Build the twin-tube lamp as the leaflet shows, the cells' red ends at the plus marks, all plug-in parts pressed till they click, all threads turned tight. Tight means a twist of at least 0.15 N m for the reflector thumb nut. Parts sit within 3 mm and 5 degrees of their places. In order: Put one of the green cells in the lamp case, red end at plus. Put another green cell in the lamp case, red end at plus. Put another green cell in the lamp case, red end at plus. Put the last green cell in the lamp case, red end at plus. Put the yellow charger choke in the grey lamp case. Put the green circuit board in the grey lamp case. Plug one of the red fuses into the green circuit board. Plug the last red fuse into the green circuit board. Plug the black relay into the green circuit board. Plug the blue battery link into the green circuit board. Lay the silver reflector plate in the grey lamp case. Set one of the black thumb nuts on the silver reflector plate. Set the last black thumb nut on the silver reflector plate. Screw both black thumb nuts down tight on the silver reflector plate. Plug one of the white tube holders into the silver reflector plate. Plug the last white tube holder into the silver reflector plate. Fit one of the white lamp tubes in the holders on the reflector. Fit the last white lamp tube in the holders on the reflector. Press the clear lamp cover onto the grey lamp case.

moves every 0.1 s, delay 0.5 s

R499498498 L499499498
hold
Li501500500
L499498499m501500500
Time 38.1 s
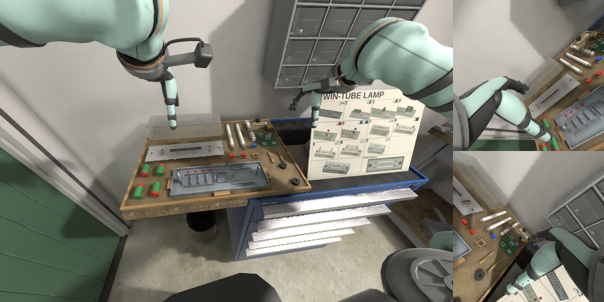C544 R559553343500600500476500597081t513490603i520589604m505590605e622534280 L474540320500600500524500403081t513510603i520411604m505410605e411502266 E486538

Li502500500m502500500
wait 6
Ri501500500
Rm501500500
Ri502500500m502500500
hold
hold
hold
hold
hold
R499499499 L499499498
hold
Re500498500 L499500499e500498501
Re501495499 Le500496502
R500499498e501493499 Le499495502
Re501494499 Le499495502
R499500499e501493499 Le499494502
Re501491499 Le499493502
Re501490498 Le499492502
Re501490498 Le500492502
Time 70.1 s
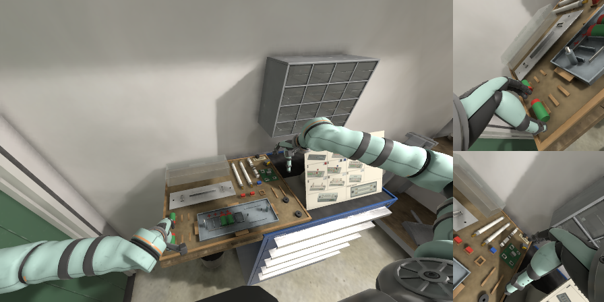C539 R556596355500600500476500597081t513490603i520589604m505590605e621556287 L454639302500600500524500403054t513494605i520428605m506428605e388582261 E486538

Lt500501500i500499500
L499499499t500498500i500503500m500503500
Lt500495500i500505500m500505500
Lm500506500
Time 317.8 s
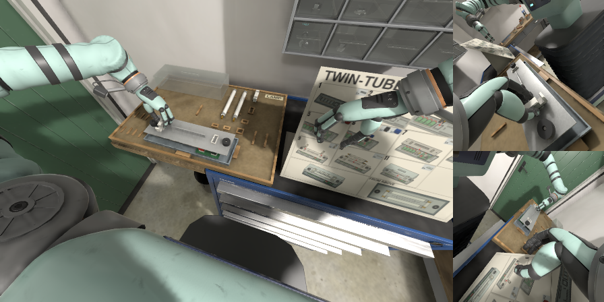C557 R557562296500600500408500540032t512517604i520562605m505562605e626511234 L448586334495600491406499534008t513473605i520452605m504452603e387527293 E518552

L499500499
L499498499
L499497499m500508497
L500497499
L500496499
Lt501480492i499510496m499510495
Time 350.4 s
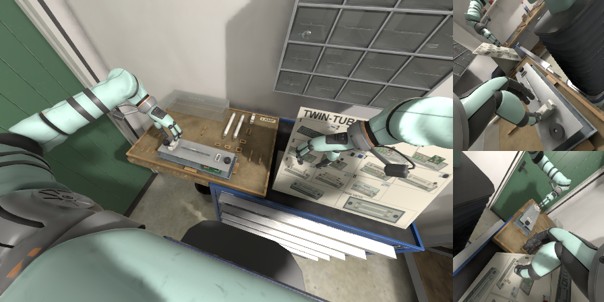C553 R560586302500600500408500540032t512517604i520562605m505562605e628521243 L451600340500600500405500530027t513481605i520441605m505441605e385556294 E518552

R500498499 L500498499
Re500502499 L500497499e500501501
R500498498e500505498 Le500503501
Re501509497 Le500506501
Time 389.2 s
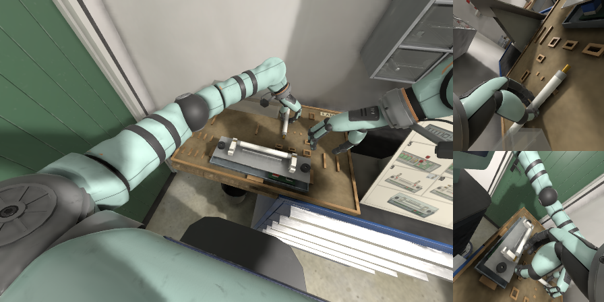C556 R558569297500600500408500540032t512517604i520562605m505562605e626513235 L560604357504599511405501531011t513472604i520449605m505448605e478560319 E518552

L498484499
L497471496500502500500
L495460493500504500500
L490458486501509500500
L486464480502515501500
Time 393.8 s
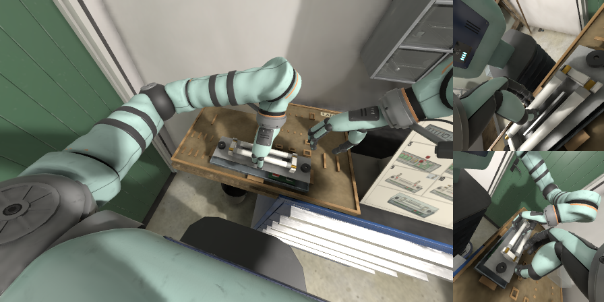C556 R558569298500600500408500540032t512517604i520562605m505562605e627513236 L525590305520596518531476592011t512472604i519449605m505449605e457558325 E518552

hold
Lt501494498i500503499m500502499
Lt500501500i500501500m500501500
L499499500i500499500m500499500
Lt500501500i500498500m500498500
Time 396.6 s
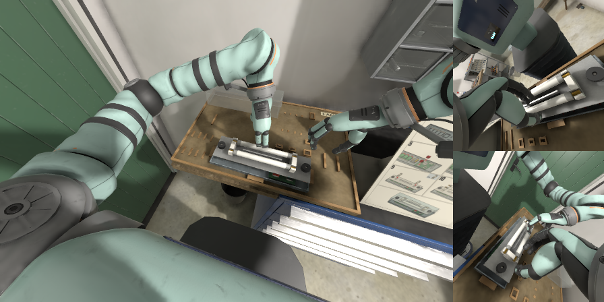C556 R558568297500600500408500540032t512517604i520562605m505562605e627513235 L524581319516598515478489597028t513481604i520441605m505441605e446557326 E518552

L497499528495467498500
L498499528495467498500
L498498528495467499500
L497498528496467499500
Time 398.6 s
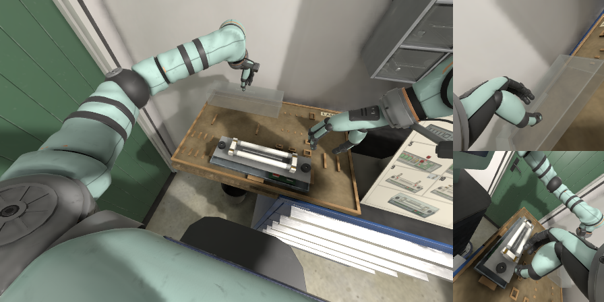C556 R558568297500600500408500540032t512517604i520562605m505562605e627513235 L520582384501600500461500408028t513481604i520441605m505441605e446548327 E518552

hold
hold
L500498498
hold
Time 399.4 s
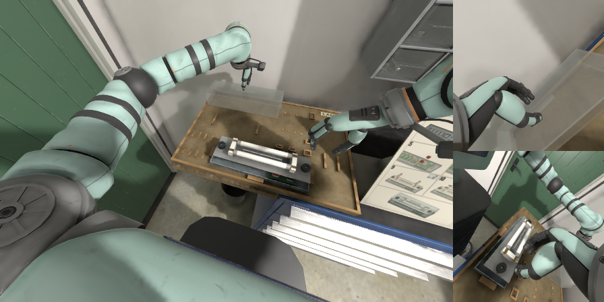C556 R558568297500600500408500540032t512517604i520562605m505562605e627513235 L520584386500600500468500405028t513481604i520441605m505441605e447549327 E518552

L500511499t500496500i500505500m500505500
L500510498500499500500i500505500
L499507499t499496500
Lt500498500
Lt500494499i500504499m500503499
Lt500501500i500501500m500501500
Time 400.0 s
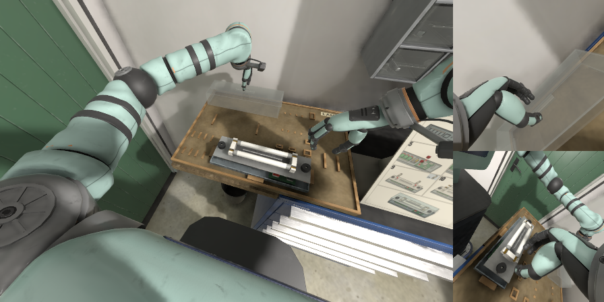C556 R558568297500600500408500540032t512517604i520562605m505562605e627513235 L520586386500600500468500405025t513480604i520442606m505442605e447550327 E518552

Lt500500501i500499500
Lt500500501i500502500m500502500
Lt500496500i500505500m500505500
Lt500494500
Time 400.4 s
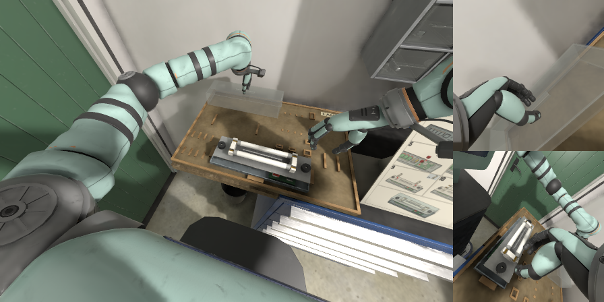C556 R558568297500600500408500540032t512517604i520562605m505562605e627513235 L520589386500600500469500405017t513476604i520446605m505446605e448551327 E518552

Lt500494500i500505500m500505500
L499499498t500499500i500501500m500501500
Lt502484494i498508497m499508496
Lt504469483i497516492m499515491
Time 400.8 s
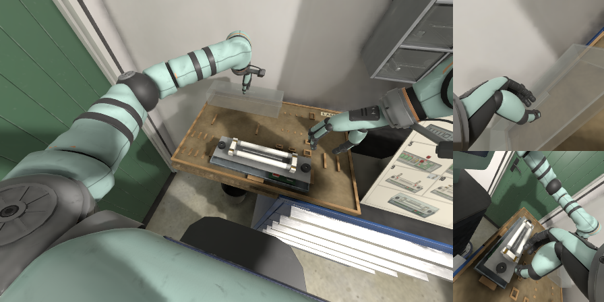C556 R558568297500600500408500540032t512517604i520562605m505562605e627513235 L520588386500600500469500405013t513474605i520449605m505449605e448551327 E518552

Lt506461475i496521489m498520488
hold
Lt505462476i495521490
Li495521489m497520488
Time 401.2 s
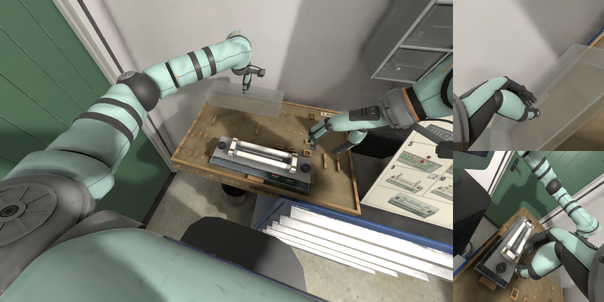C556 R558568297500600500408500540032t512517604i520562605m505562605e627513235 L520588386500600500469500405008t513471605i520451606m505451606e447551327 E518552

hold
hold
L499492499
L499483498
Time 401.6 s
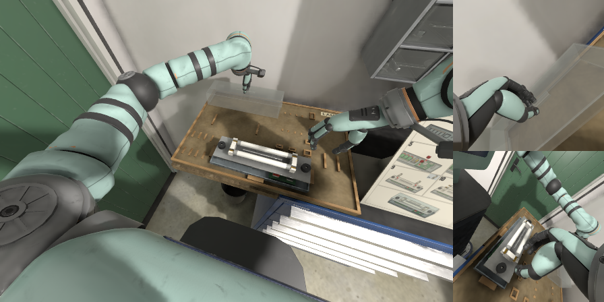C556 R558568297500600500408500540032t512517604i520562605m505562605e627513235 L520589386500600500469500405005t513470604i520452605m506452605e447551327 E518552

L499468493
L500457485
L502463469
L504475455500501501500
L505486447
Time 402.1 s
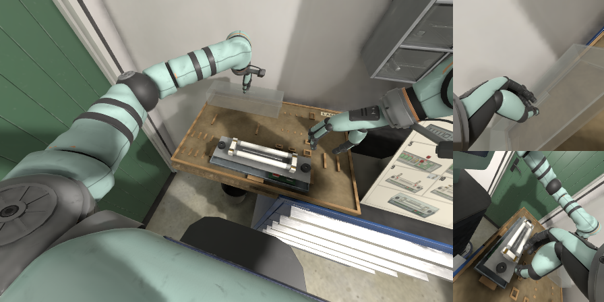C556 R558568297500600500408500540032t512517604i520562605m505562605e627513235 L520587386500600500469500405005t513470604i521452605m505452605e447550327 E518552

L505492444
L505495444
L505496444499501500500
L505495444
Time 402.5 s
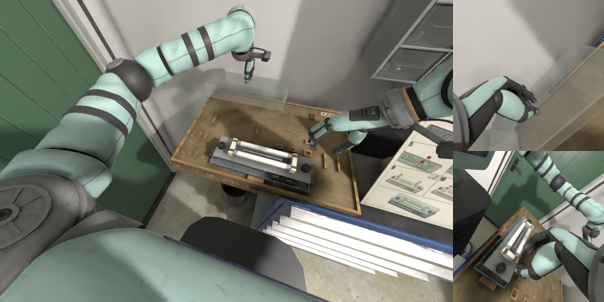C556 R558568297500600500408500540032t512517604i520562605m505562605e627513235 L521573376500600500469501405005t513470604i521452605m505452605e444542327 E518552

L504495444
L505495444
L505495444e518480498
L505495445499501501500
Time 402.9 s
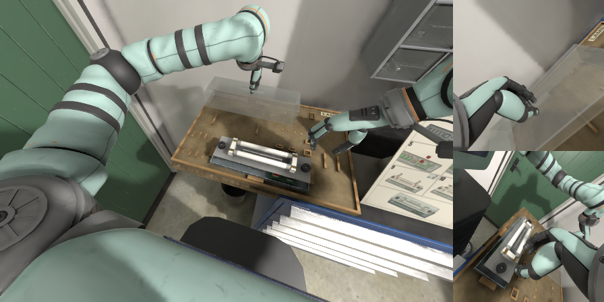C556 R558568297500600500408500540032t512517604i520562605m505562605e627513235 L523570352500600501468501405005t513470604i521452605m505452605e441537327 E518552

L504497449
L502506464
L501515481
L500518492
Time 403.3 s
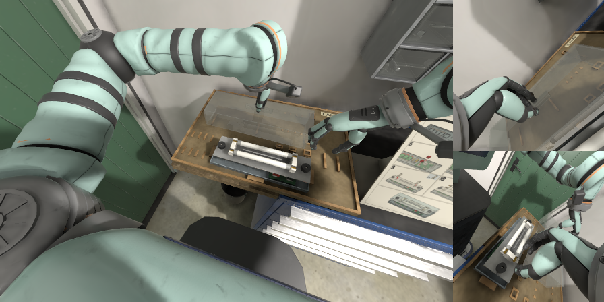C556 R558568297500600500408500540032t512517604i520562605m505562605e627513235 L526569328500600501467501405005t513470604i521452605m505452605e447528326 E518552

L499515498
L498509499
L498503499
hold
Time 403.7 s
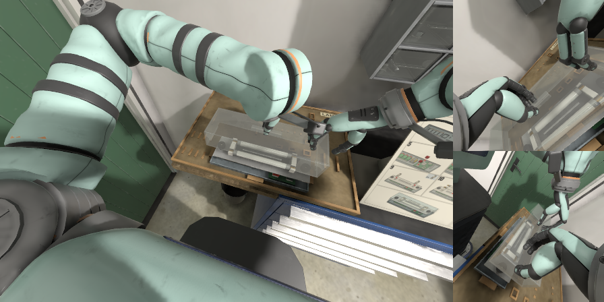C556 R558569298500600500408500540032t512517604i520562605m505562605e627514236 L527571311500600501467501406005t513470604i521452605m505452605e455523325 E518552

L499498498
Le500505501
hold
Li495522488
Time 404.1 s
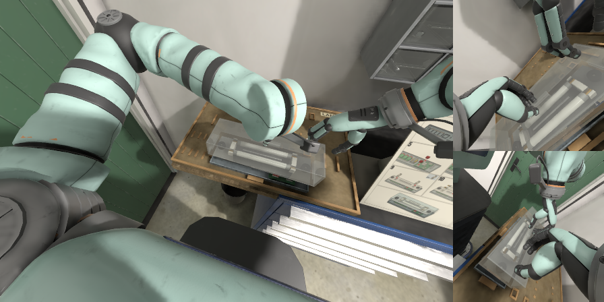C556 R558569298500600500408500540032t512517604i520562605m505562605e627513235 L527577310500600500467500406005t513470604i521452605m505452605e456526325 E518552

hold
hold
L498500498500500499500
L498503498501499498500
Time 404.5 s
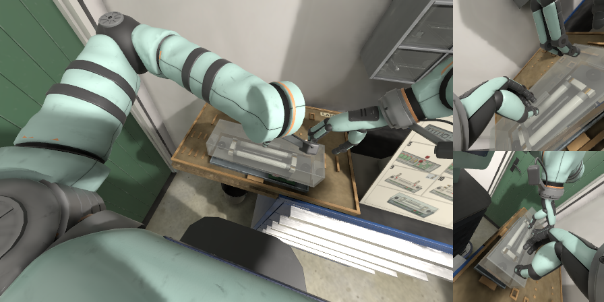C556 R558569298500600500408500540032t512517604i520562605m505562605e627514236 L527577310499600500467500406005t513470604i521452605m505452605e456527326 E518552

L498509499
L499514499500500499500
L499513499
L499507499
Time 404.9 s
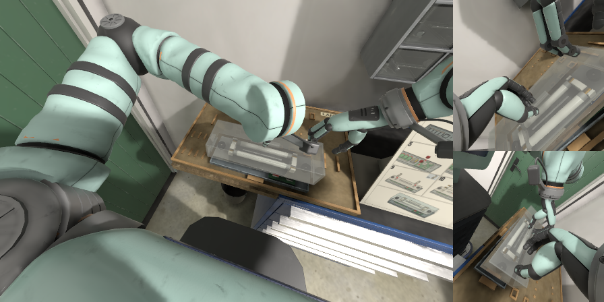C556 R558569298500600500408500540032t512517604i520562605m505562605e627513235 L527577309500600500467500406005t513470604i519452605m505452605e456527326 E518552

L499501499
hold
hold
L498498499
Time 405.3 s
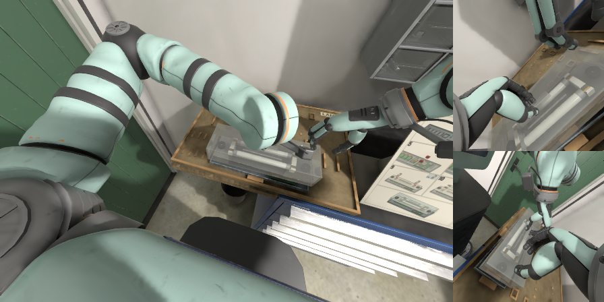C556 R558569298500600500408500540032t512517604i520562605m505562605e627513236 L527583309502600500467501405005t513470604i519452605m505452605e456531326 E518552

hold
hold
hold
hold
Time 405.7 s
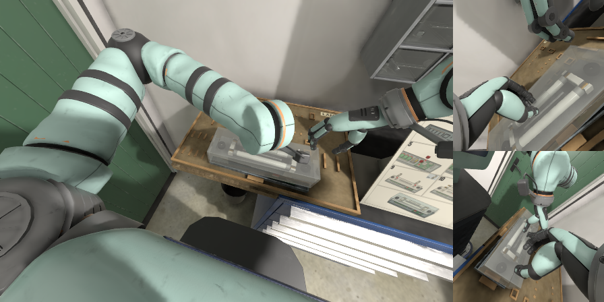C556 R558569298500600500408500540032t512517604i520562605m505562605e627513236 L527584309502600501467501406005t513470604i519452605m505452605e456532326 E518552

L499498499500501500500
L499498498500502500500
L499498499501502499500
L499498499501502499500
L499498499500503500500
hold
L499498499500501499500
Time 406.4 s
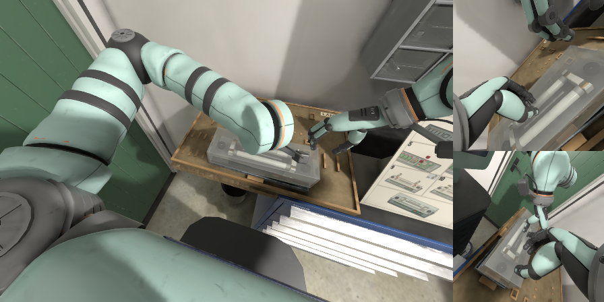C556 R558569298500600500408500540032t512517604i520562605m505562605e627513236 L527584309502600500466501406005t513470604i519452605m505452605e456532327 E518552

L499498499500501499500
hold
hold
hold
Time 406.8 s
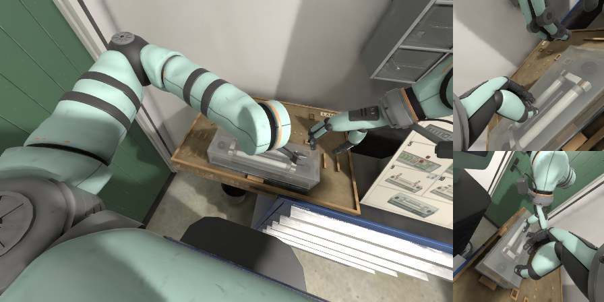C556 R558569298500600500408500540032t512517604i520562605m505562605e627513236 L527584309502600501463502407005t513470604i519452605m505452605e455533327 E518552

hold
hold
hold
L498499498
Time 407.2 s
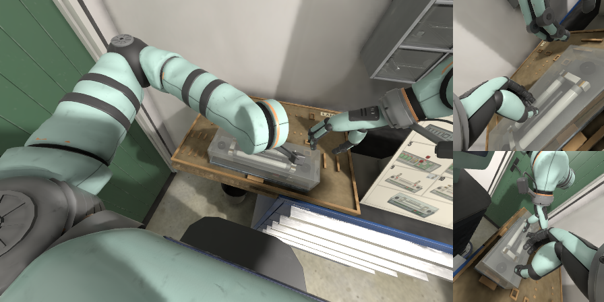C556 R558569298500600500408500540032t512517604i520562605m505562605e627513236 L527584309503600501462502408005t513470604i519452605m505452605e454534327 E518552

L498500498
L499501499
L499502499
L499502499
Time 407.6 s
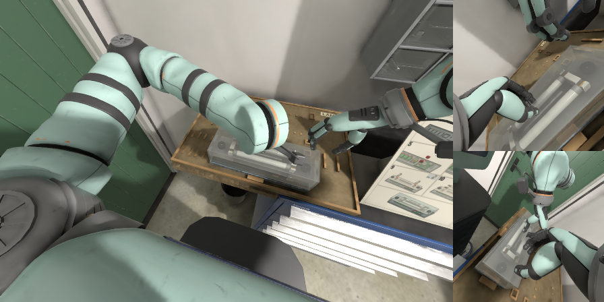C556 R558569298500600500408500540032t512517604i520562605m505562605e627513236 L527584309503600501462502408005t513470604i519452605m505452605e454534327 E518552

L499501499
Lt504462476m499519489
hold
L499500499
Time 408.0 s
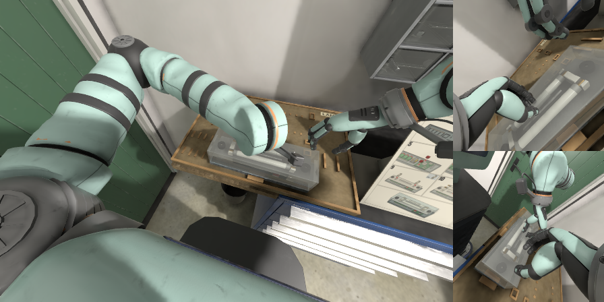C556 R558569298500600500408500540032t512517604i520562605m505562605e627513236 L527585309503600501462502408005t513470604i519452605m505452605e454535327 E518552

hold
hold
L499503499
L499506499
L498508499
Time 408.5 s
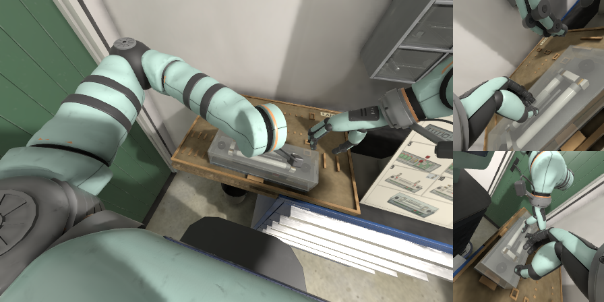C556 R558569298500600500408500540032t512517604i520562605m505562605e627513236 L527586309503600501462502408005t513470604i519452605m505452605e454535327 E518552

L499511499t506462475i497521489
L499512500
L499512499e501514501
L499512499
L499511499
L499507499
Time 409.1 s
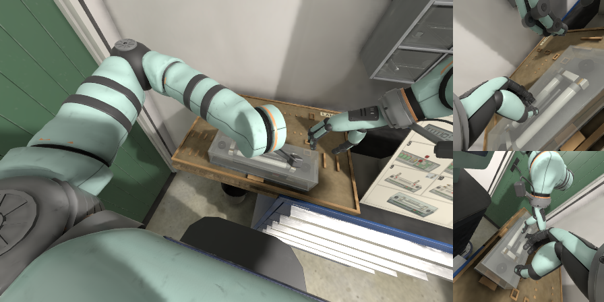C556 R558569298500600500408500540032t512517604i520562605m505562605e627514236 L528587310503600501462503408005t513470604i519452605m505452605e455536328 E518552

L499503499
L499499499
L499496499
L499495499
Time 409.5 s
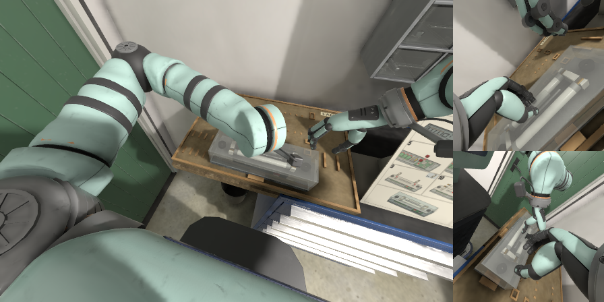C556 R558569298500600500408500540032t512517604i520562605m505562605e627514237 L528586310504600501462503408005t513470604i519452605m505452605e455537328 E518552

L499494499
hold
L499495498
hold
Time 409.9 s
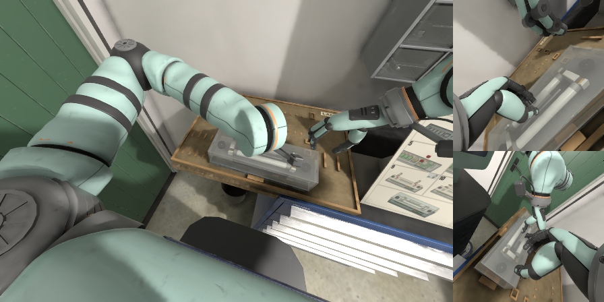C556 R558568298500600500408500540032t512517604i520562605m505562605e627513236 L527586309503600501462502408005t513470604i520452605m505452605e454536327 E518552

hold
L499498498t504470485i497517493m499515492
L499499499t501489496i499506498m499506497
L499499499t500501500i499500500m501500500
Li499499500m502498500
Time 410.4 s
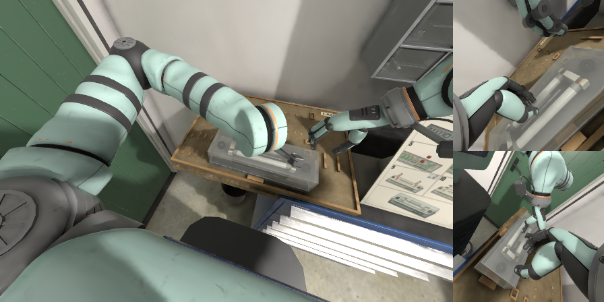C556 R558568297500600500408500540032t512517604i520562605m505562605e627513235 L527586309503600501462502408005t513470604i520452605m506452605e454535327 E518552

L499497498t500501500i499498500m501498500
L499494498t500501500i499498500m501498500
L499490499t500505499i500495499m501495499
L497485500t500510500i500489499m501490500
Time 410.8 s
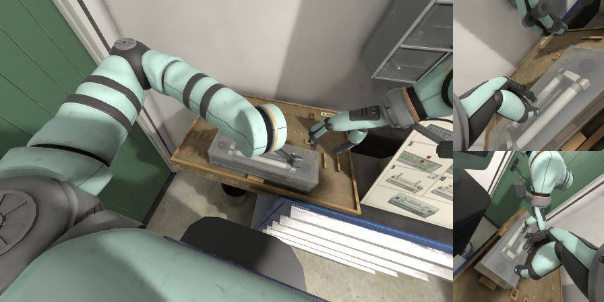C556 R558568297500600500408500540032t512517604i520562605m505562605e627513235 L527586309503600501462502408008t513472604i521451606m504452605e454536327 E518552

L486481503t500514500i500485500m500485500
L475479507t499515500i500484500m500484500
L468478509499499501500t499511500i500490500e464491497
L465478510499499502500m500495500
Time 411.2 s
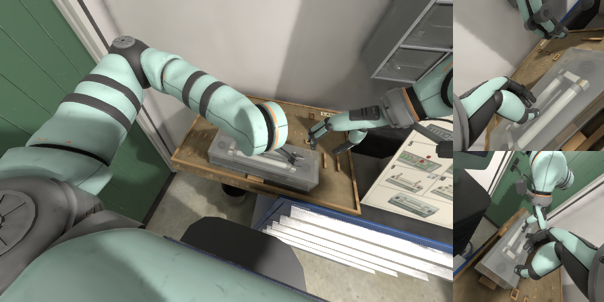C556 R558568297500600500408500540032t512517604i520562605m505562605e627513235 L527584309503600501462502408013t513474604i520448606m505448605e454534327 E518552

L466479510500500502500i500499500
L469480509500500502500
L476484507
L485489504
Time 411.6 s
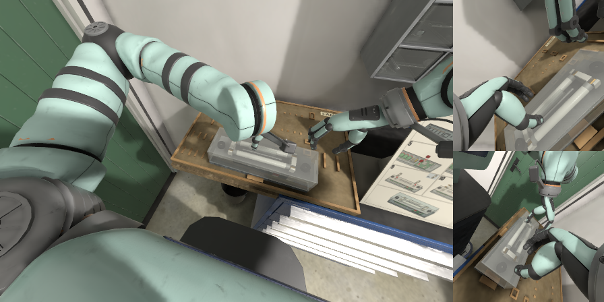C556 R558568298500600500408500540032t512517604i520562605m505562605e627513236 L518575312503600500462501407046t513489604i520431605m506431605e443528326 E518552

L493495502500500501500
L498498501
hold
hold
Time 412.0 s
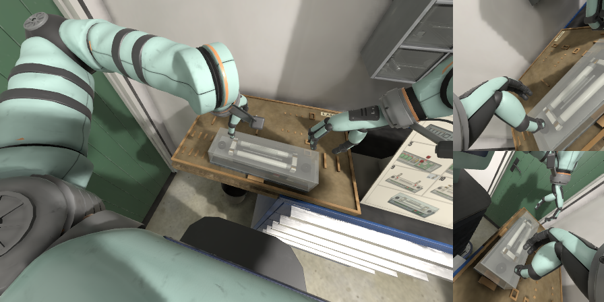C556 R558568298500600500408500540032t512517604i520562605m505562605e627513236 L506567316501600500462500407050t512492604i520429605m506430605e427524322 E518552

hold
hold
hold
hold
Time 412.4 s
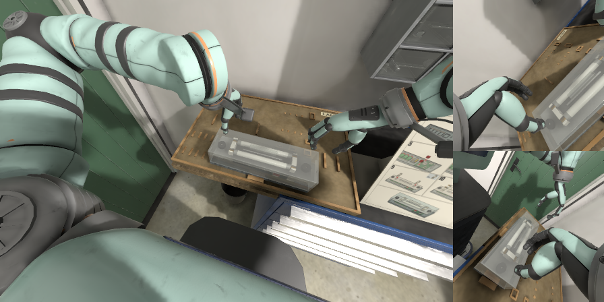C556 R558569298500600500408500540032t512517604i520562605m505562605e627513236 L504566317500600500462500407050t512492604i520429605m506430605e424524321 E518552

hold
hold
hold
hold
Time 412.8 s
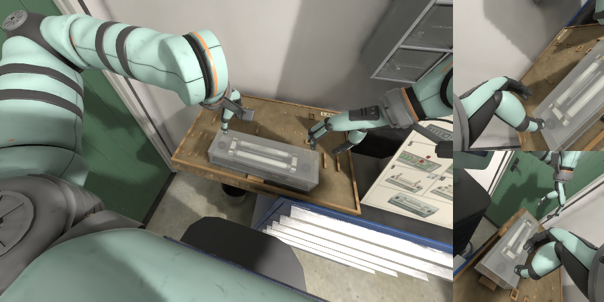C556 R558568298500600500408500540032t512517604i520562605m505562605e627513236 L504566317500600500462500407050t512492604i520429605m506430605e425524321 E518552

hold
hold
hold
hold
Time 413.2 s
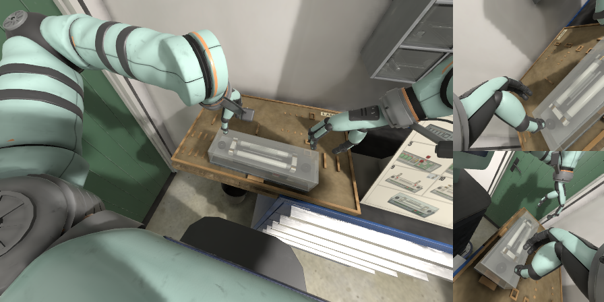C556 R558568298500600500408500540032t512517604i520562605m505562605e627513236 L504566317500600500462500407050t512492604i520429605m506430605e424524321 E518552

done
